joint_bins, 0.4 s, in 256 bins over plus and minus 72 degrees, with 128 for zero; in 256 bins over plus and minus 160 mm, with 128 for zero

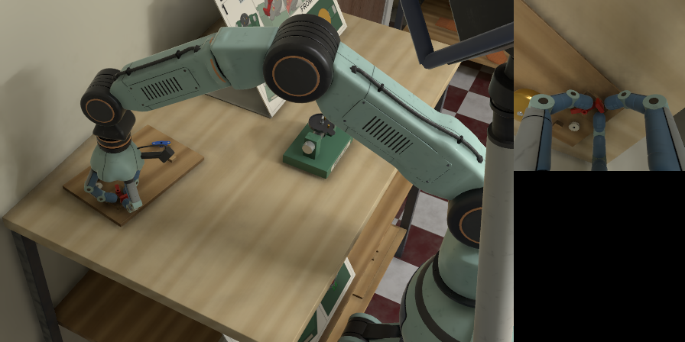R joints -10 40 69 -2 60 -79, 589 102 19, 0 0 -100, 1 100 0, 19, tips 0 -19 132, 15 8 132, -15 8 132. Torso joints 161. Base. Camera 2 884 1031, 27 -67 -70, -92 -40 3

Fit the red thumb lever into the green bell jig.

128 128 128 128 128 128 21 128 133 128 124 126 128 132 126 128 128 128 128 128
